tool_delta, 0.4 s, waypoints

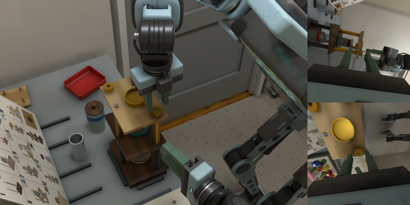R 1 746 649, 0 100 0, 88 0 48, 34. L 26 801 538, -64 0 77, 0 -100 1, 36. Camera 1066, -1 75 66, 100 1 0

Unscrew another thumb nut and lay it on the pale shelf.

R502499527500500500500 L500500500
